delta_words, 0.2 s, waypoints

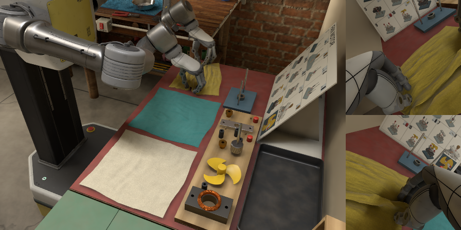R 79 660 995, 5 100 5, 92 -3 -39, 25, tips 15 30 134, 25 70 135, 6 71 135, -11 71 131. L 134 661 1182, 0 100 -8, -92 3 39, 10, tips 16 -35 133, 24 -57 135, 6 -65 134, -11 -58 131. Base. Camera 677, 0 63 78, 100 -1 0

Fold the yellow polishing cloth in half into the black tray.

R left 2 down 5 tipaway 0 open 12t498488501i500500500m499500500r500499500 L left 1 down 1 tipaway 0 open 2t499502500i500500500m500501501r500502500 B500500500
